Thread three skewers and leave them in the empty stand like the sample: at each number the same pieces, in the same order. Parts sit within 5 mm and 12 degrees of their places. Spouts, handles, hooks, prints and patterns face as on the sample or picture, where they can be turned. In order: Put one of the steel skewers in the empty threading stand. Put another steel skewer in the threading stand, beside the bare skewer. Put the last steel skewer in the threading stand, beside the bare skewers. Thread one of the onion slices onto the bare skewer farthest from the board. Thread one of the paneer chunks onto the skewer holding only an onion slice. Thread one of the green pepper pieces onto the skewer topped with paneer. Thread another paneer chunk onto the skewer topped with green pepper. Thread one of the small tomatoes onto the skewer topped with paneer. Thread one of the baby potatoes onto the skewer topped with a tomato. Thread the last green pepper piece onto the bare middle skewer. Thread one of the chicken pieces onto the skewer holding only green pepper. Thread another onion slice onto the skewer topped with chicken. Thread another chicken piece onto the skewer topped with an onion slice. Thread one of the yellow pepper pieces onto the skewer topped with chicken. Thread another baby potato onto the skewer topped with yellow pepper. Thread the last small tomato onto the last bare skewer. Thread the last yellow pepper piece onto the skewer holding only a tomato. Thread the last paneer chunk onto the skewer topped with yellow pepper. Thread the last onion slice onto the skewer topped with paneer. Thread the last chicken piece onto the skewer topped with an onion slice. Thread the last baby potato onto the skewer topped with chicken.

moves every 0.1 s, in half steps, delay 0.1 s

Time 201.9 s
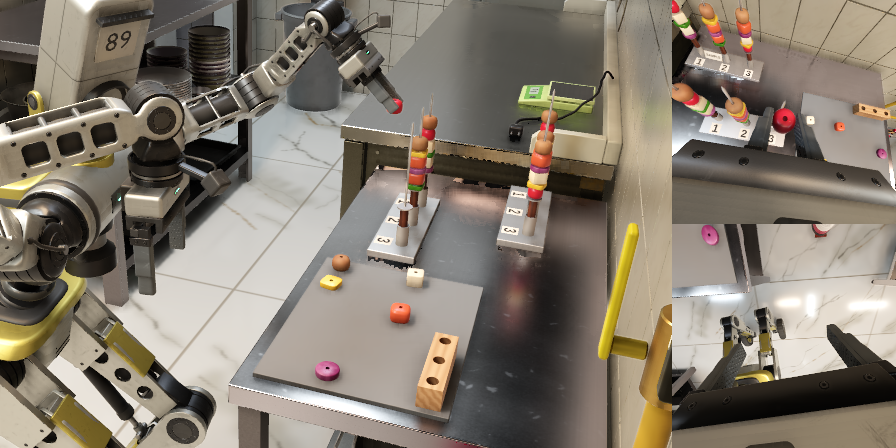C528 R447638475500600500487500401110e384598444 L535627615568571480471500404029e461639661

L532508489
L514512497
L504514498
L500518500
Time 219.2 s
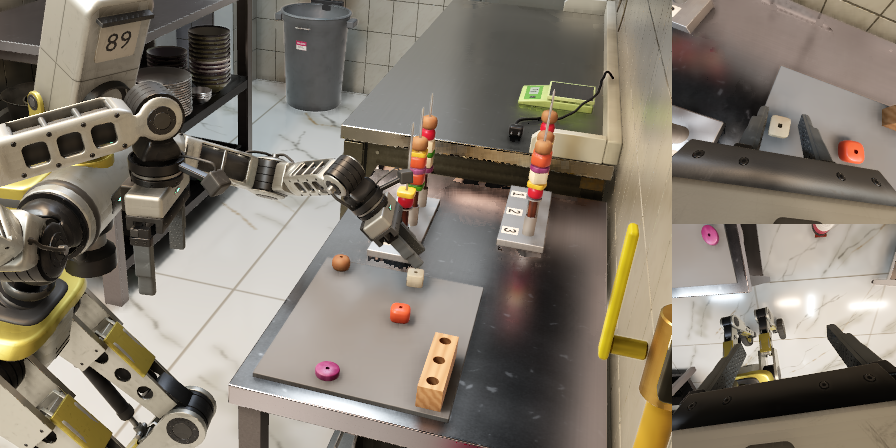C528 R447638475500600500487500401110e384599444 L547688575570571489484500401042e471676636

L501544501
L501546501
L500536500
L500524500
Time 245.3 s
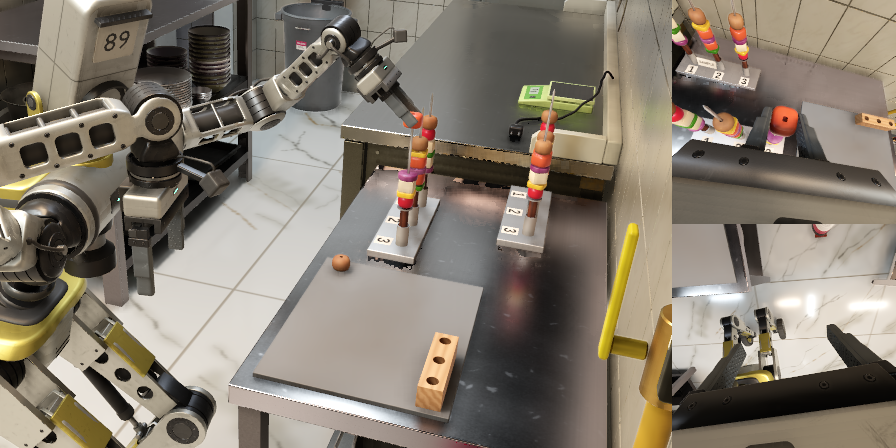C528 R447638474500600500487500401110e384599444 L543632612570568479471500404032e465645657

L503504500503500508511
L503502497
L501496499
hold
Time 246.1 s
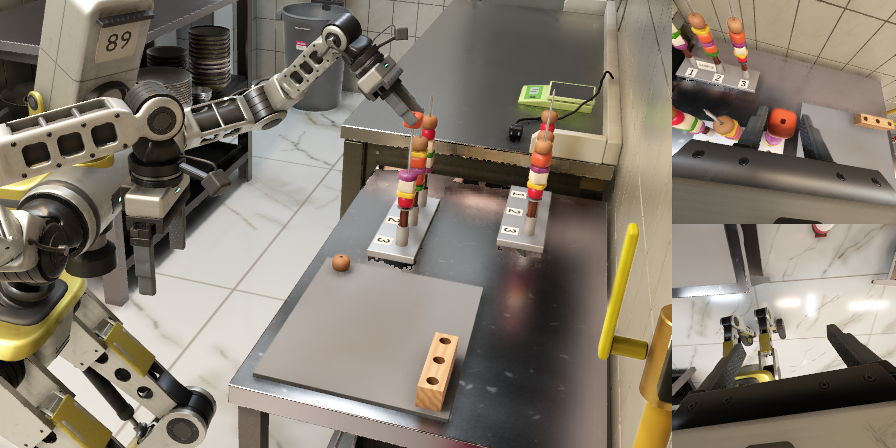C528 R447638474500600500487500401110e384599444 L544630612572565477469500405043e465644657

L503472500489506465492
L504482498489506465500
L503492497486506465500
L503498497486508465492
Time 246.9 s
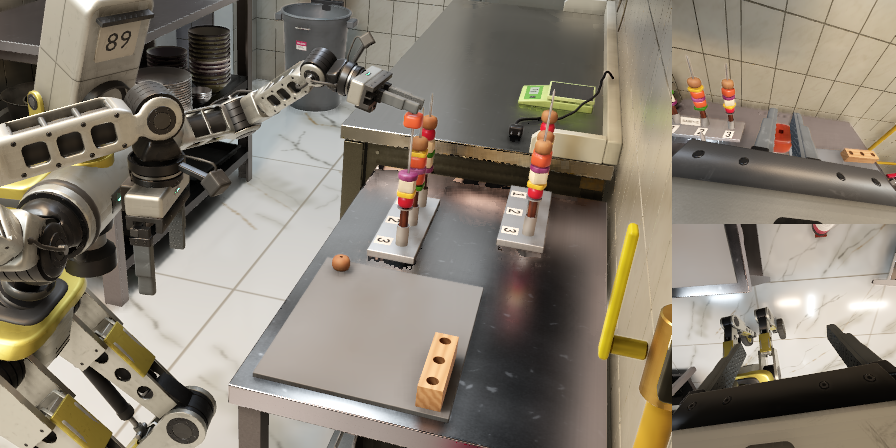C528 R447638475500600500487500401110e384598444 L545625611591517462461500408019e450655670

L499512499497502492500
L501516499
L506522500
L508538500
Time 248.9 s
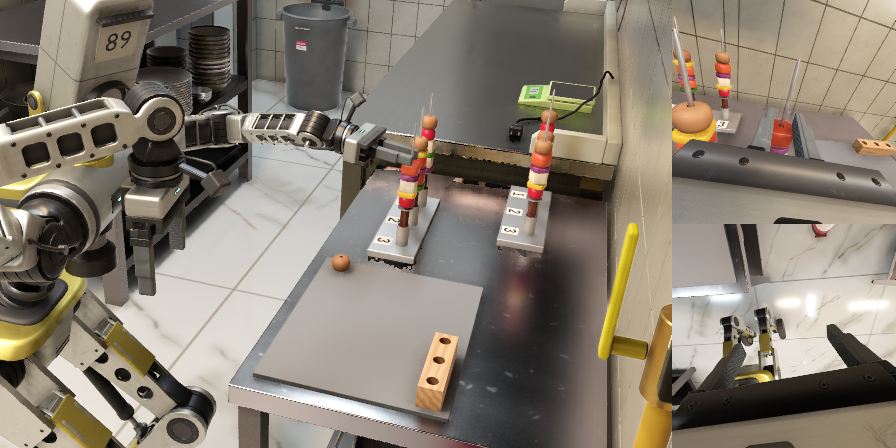C528 R447638475500600500486500401110e384598444 L544651611591509460460500409040e438664675

hold
hold
hold
hold
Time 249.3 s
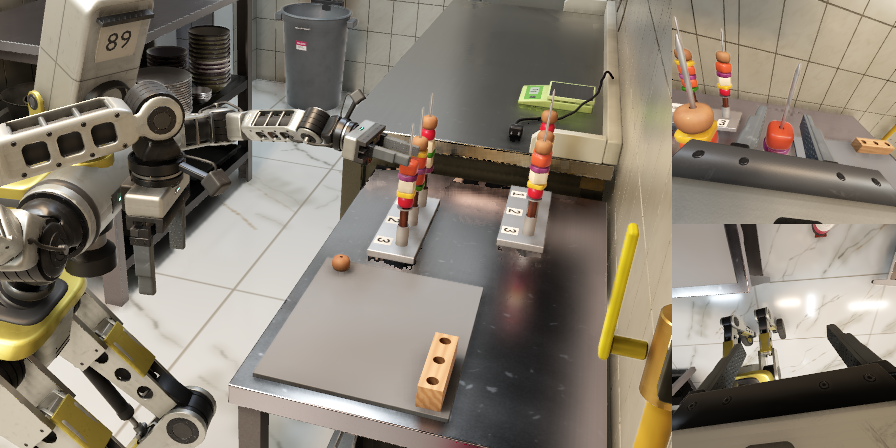C528 R447638475500600500487500401110e384598444 L544650612591510460460500408046e438663676

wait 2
L479496511502500507500
L457492520506500517500
L444490524512500525500
L443496520514502532500
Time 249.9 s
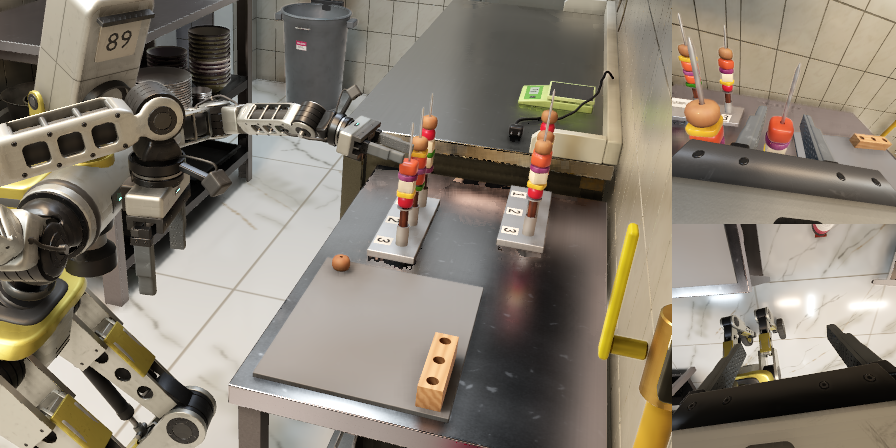C528 R447638475500600500487500401110e384598444 L539649614590516460460500408046e435658678

L442510509515504533500
L443522496515508533500
L451538479515510533500
L461552466515512531500
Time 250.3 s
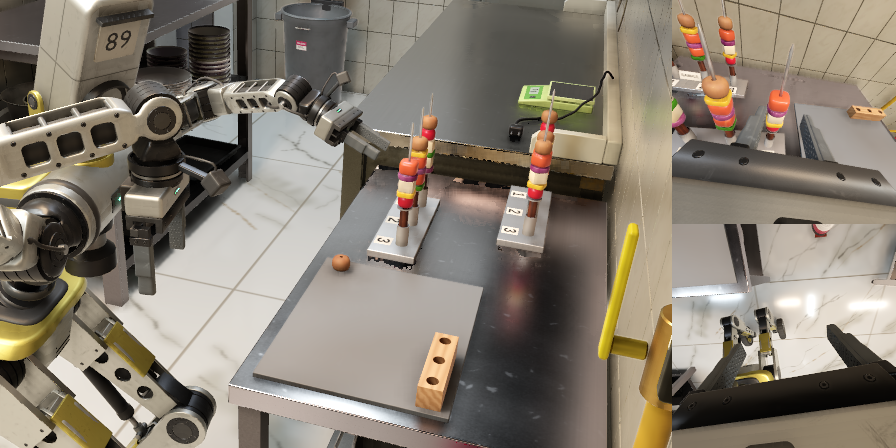C528 R447638475500600500487500401110e384598444 L527651616583541461457500410046e429651681

L467568447515516528500
L470580436515520528500
L470584430515520525500
L468584429513520521500
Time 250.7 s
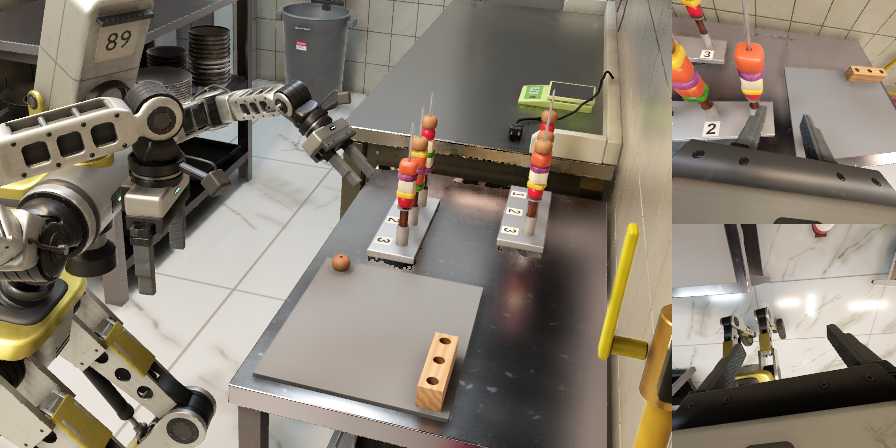C528 R447638475500600500487500401110e384598444 L519664606567562459447500415046e436656678

L471582429507520513500
L474576431503518506500
L478562444500512500500
L485544458500506500500
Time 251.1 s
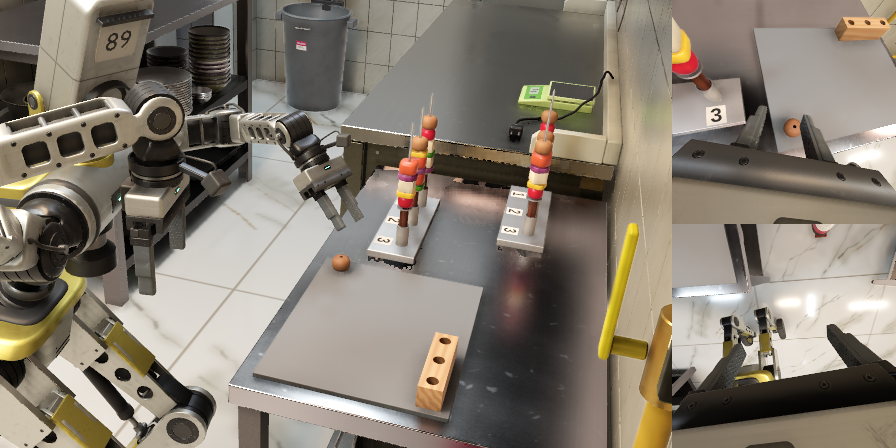C528 R447638475500600500487500401110e384598444 L513682591554571454436500423046e444664673

L491524478500504500500
hold
hold
hold
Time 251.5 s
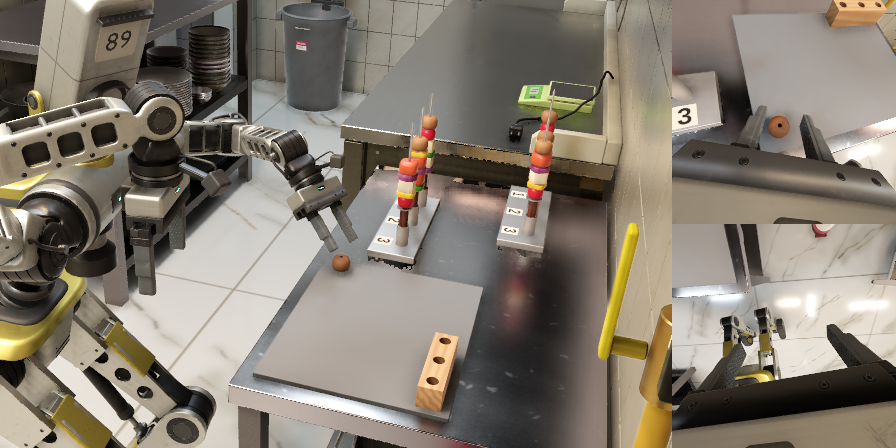C528 R447638475500600500487500401110e384598444 L511688585553571453433500426046e445667671

L501518501
L501534501
L501544501
L500542500
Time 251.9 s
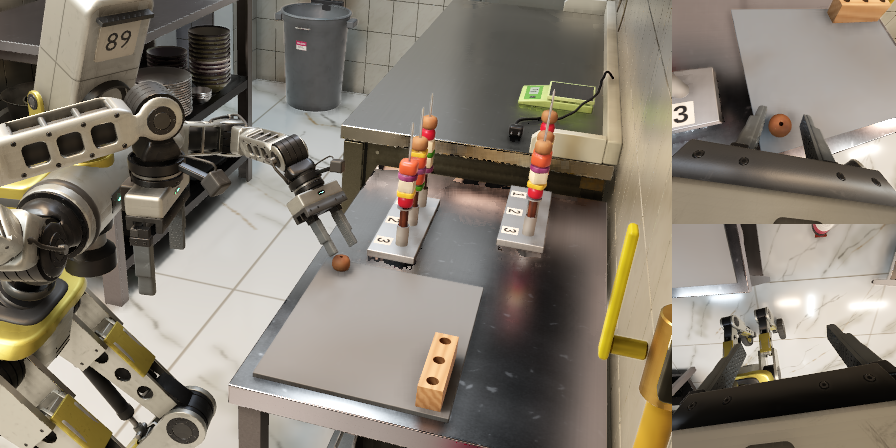C528 R447638475500600500487500401110e384598444 L511691586552571453433500426046e444668671

L500534500
L500524500
L500512500
hold
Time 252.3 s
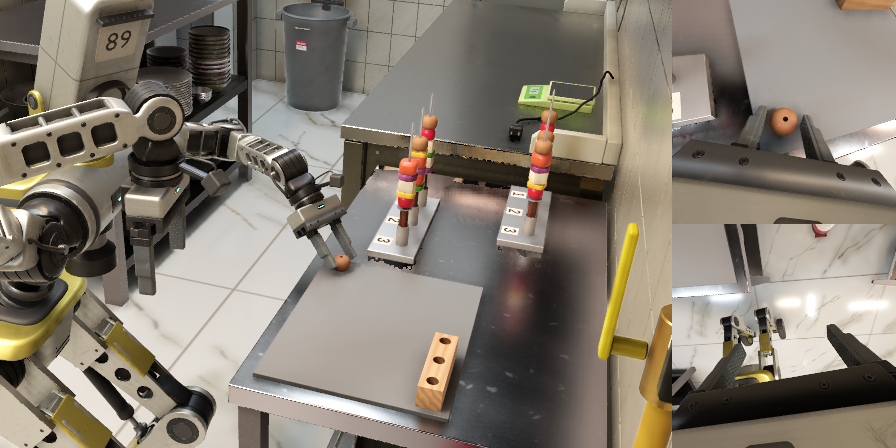C528 R447638475500600500487500401110e384598444 L511698586553571453433500426046e443670671

L500500500
L500500500500500500495
hold
L500500500500500500495
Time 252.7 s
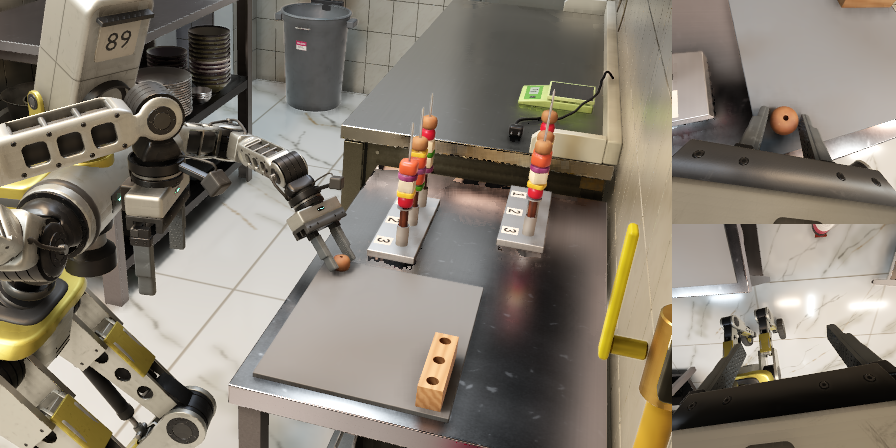C528 R447638475500600500487500401110e384598444 L511699586552571453433500426041e443670671

hold
L500500500500500500495
hold
L500500500500500500495
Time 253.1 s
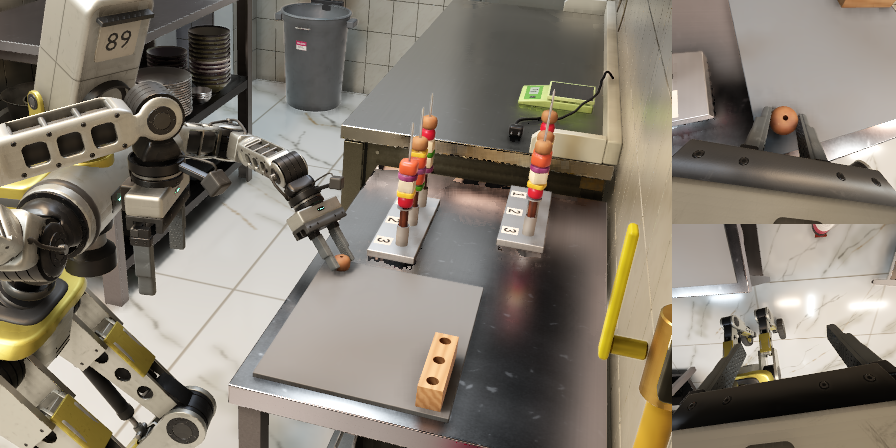C528 R447638475500600500487500401110e384598444 L511699586552571453433500426034e443670671

hold
L500496500
L500472500e507486501
L501444501500498500500e513478501
L503418506500494500500
L509402514500488500500
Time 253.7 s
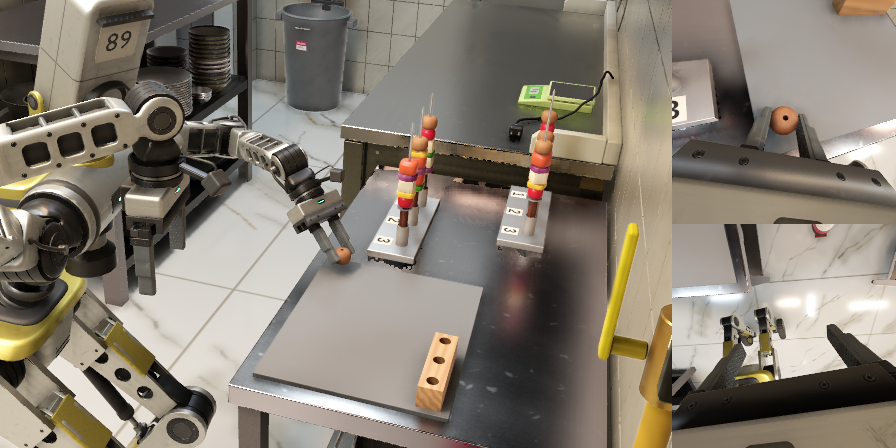C528 R447638475500600500487500401110e384599444 L511693586553571453433500425034e444668671

L514396526500484500500
L518396536500482500500
L524398545500480500500
L527400547500478500500
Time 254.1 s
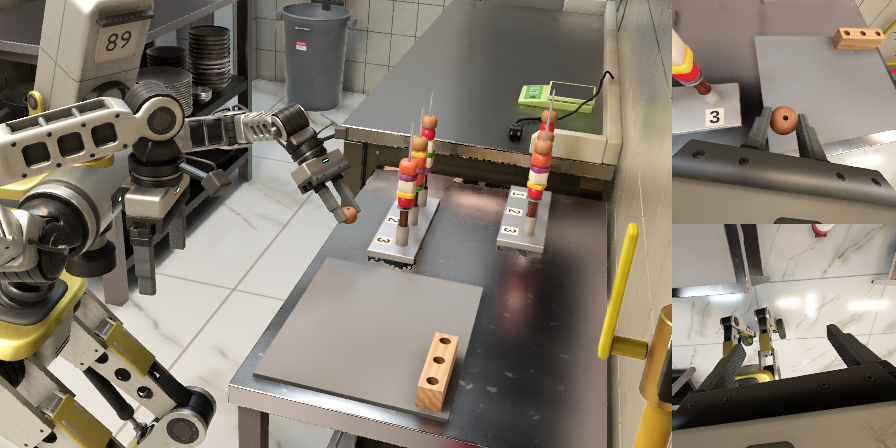C528 R447638475500600500487500401110e384598444 L513675590557571458440500420034e448662670

L528402551500478500500
L528404551500478500500
L531404551500478500500
L534406551500480500500
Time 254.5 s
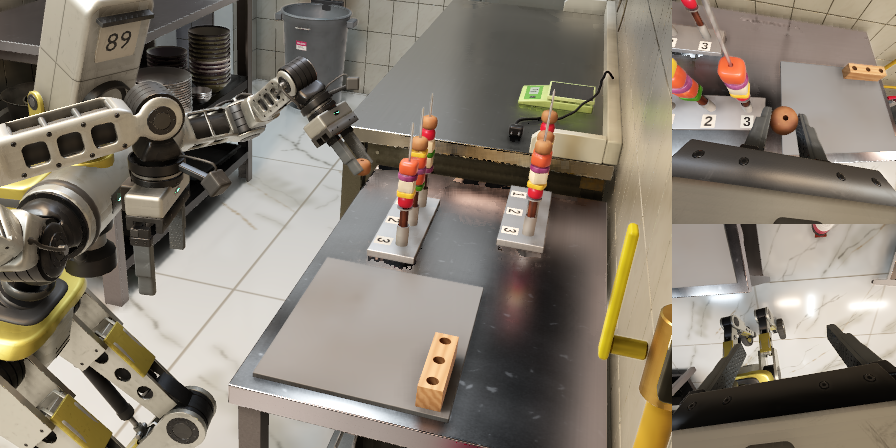C528 R447638475500600500487500401110e384598444 L520651602563571468455500411034e454655668

L541410550501482499500
L545420545501484499500
L545442534500488500500
L540464524500492500500
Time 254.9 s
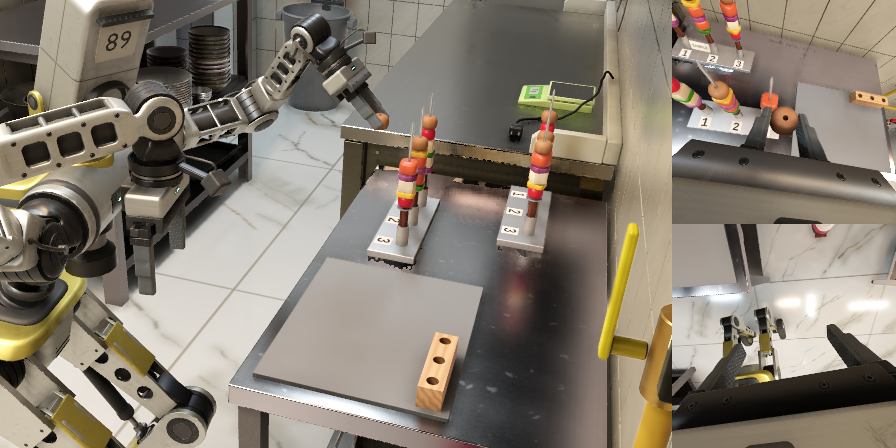C528 R447638475500600500487500401110e384598444 L528632612567571477468500405034e461646662

L526482513
hold
hold
hold
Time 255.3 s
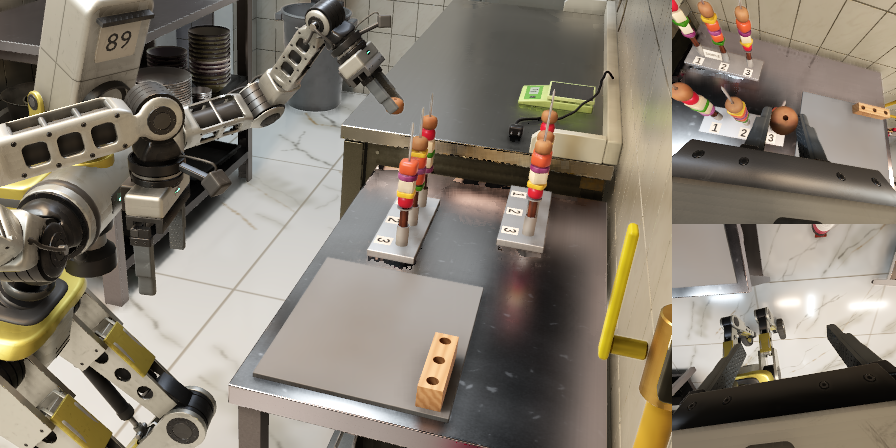C528 R447638475500600500487500401110e384598444 L534627615567571479471500404034e464643659

L528502491
L552504483
L552508483
L531508491
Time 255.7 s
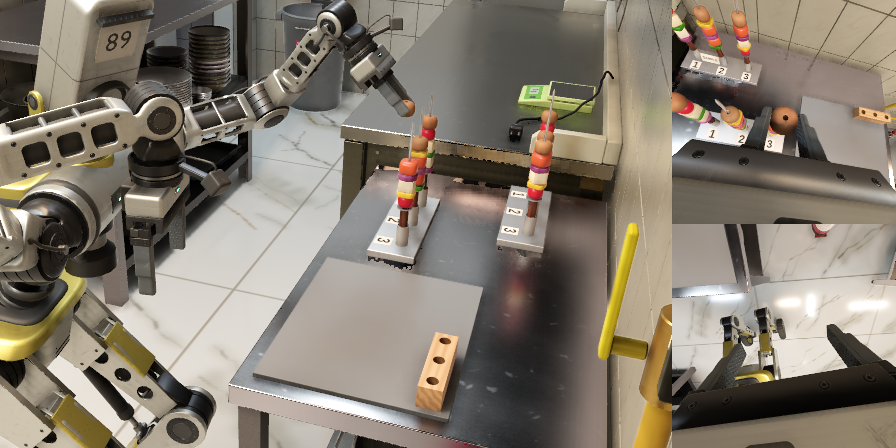C528 R447638474500600500487500401110e384598444 L541627613567571479471500404034e466642656

L514510497
L504514498
L500518500
L500524500
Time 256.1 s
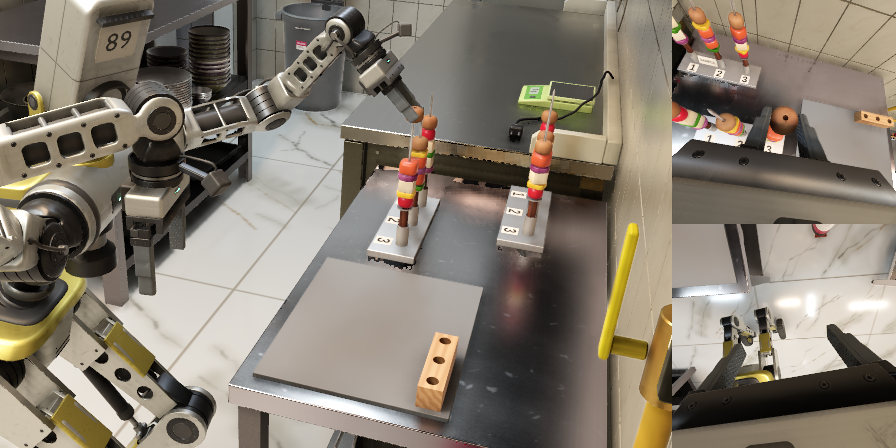C528 R447638475500600500487500401110e384598444 L543630612567571479471500404034e468643654

L500538500
L500554500500500500500
L501576501
L501590501
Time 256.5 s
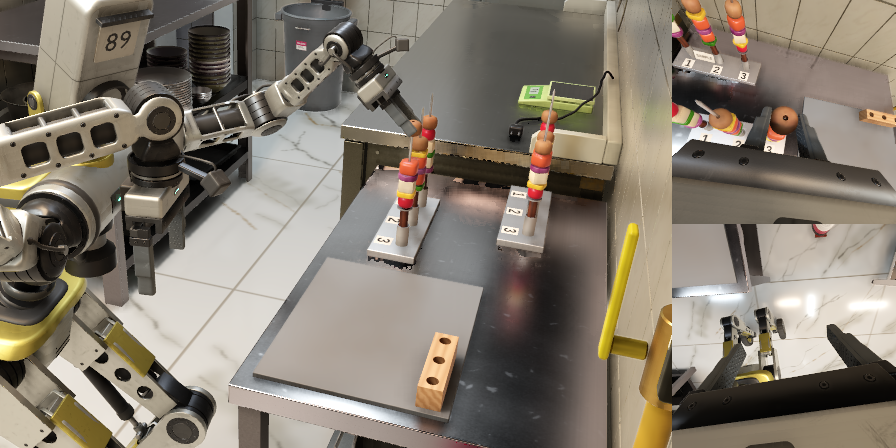C528 R447638475500600500487500401110e384598444 L543638612568570479471500404034e466647657

L500576500
L500550500
L500524500
hold
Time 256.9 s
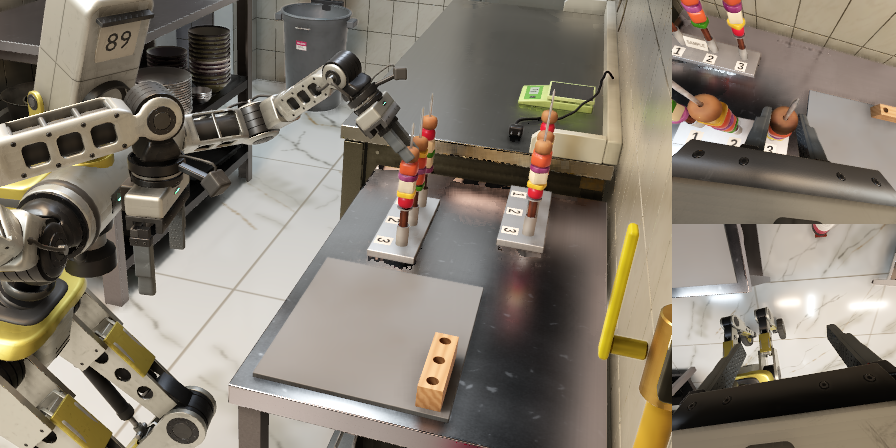C528 R447638475500600500487500401110e384599444 L543650612568570479471500404034e462654661

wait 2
L501506499
L501502499500500503514
hold
L500498500500500500500
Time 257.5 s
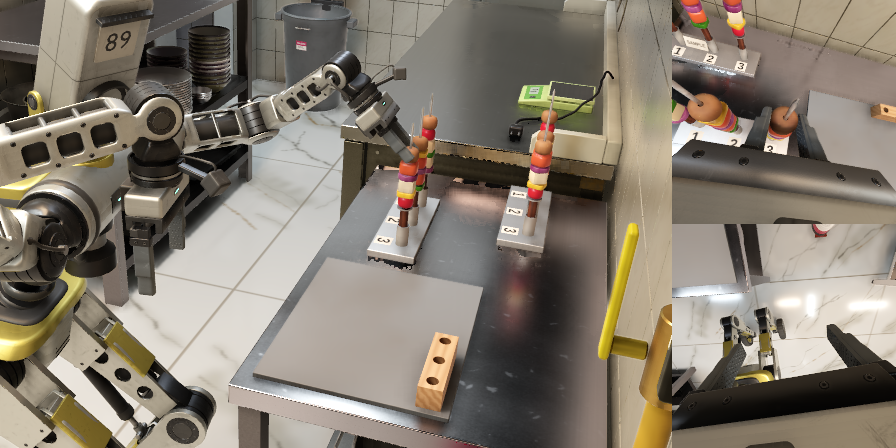C528 R447638475500600500487500401110e384599444 L543651612568571479471500404045e462654661

hold
L496498502
L472500509
L444500519
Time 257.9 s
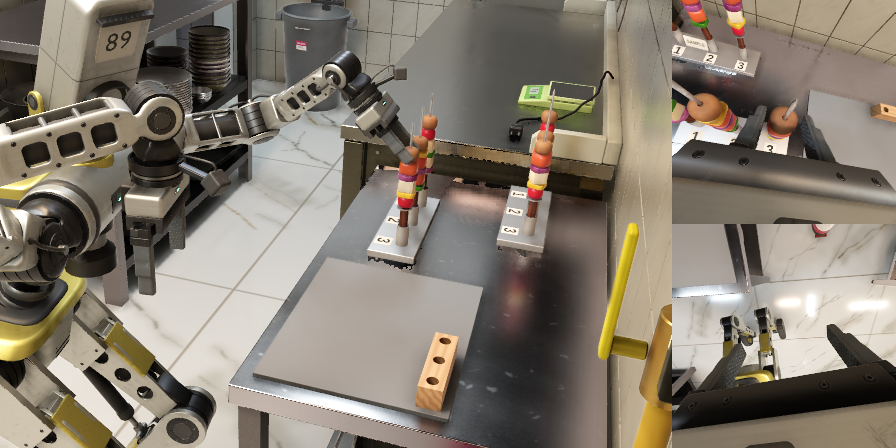C528 R447638475500600500487500401110e384598444 L543650612568571479471500404048e462654661

L419494531
L411484540500500500512
L422462556
L441444568
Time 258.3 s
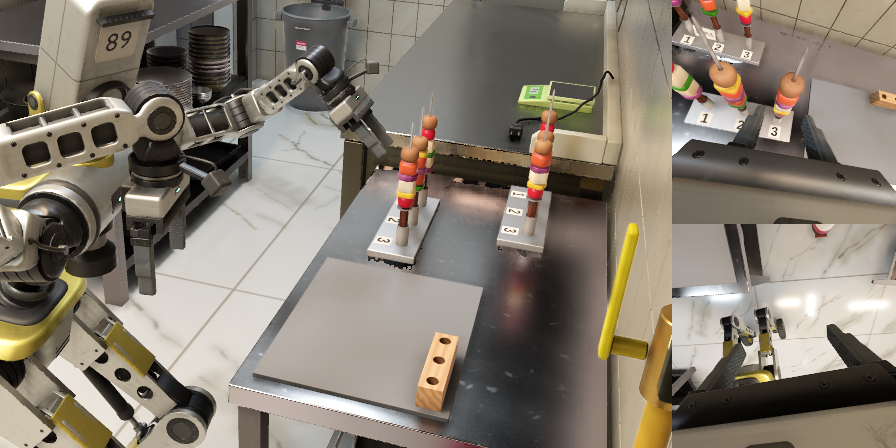C528 R447638475500600500487500401110e384598444 L528649618568570480471500404060e450654671

L457436572
L467436568
L475450553
L483466536
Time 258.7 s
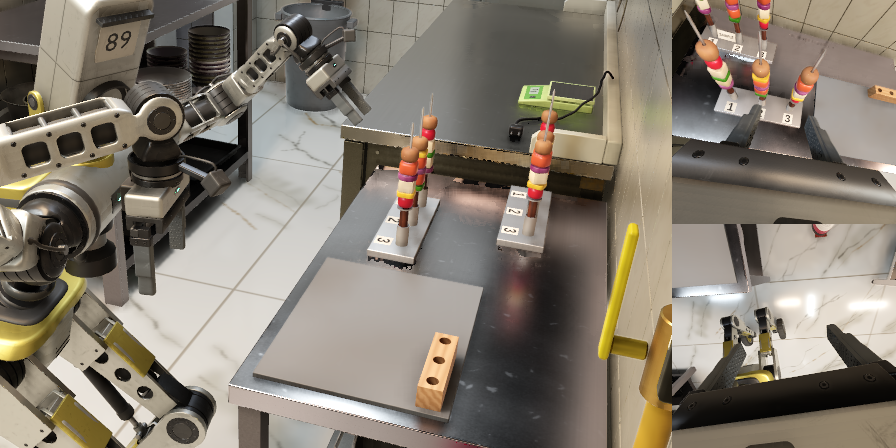C528 R447638475500600500487500401110e384598444 L518636632568570479471500404060e441649676

L492484517
L497494506
hold
hold
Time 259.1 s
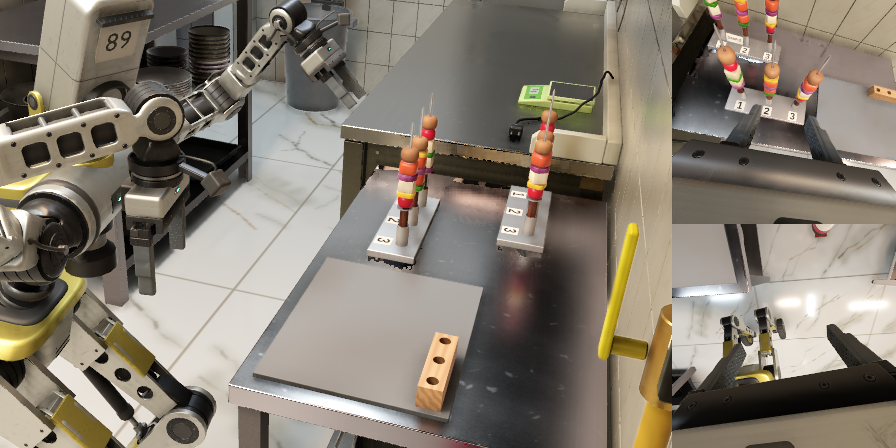C528 R447638475500600500487500401110e384599444 L515632637568571479471500404060e440647677

hold
hold
hold
hold
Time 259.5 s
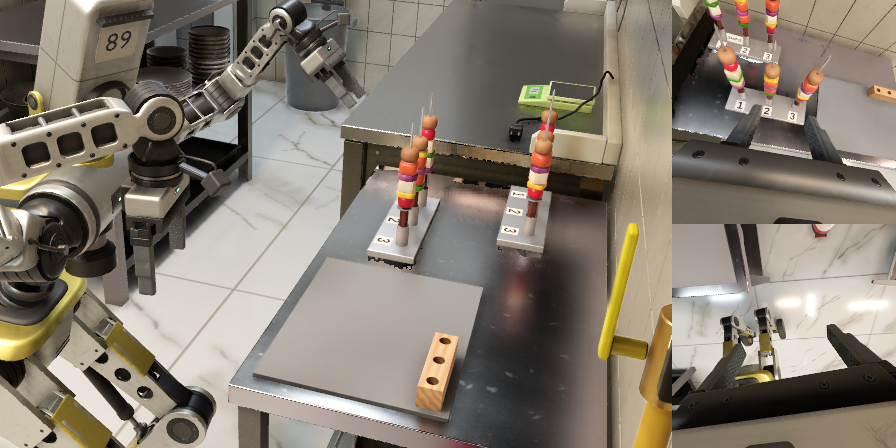C528 R447638475500600500487500401110e384598444 L515632637568571479471500404060e440647677

hold
hold
hold
hold
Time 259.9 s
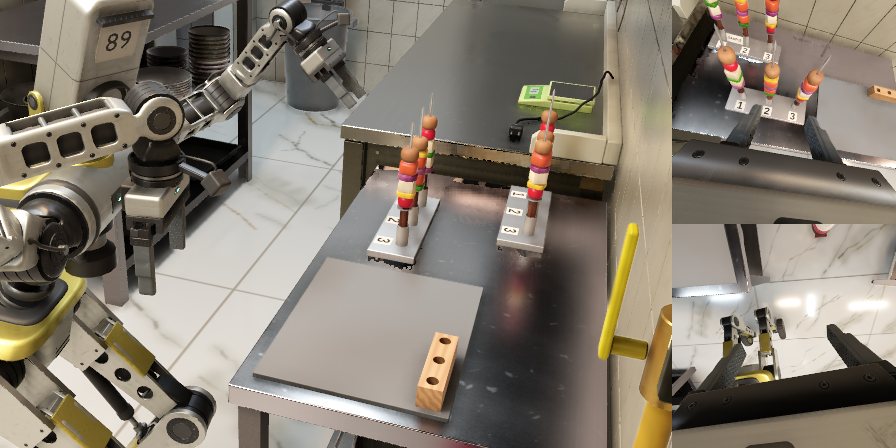C528 R447638475500600500487500401110e384598444 L515632637568571479471500404060e440647677

done
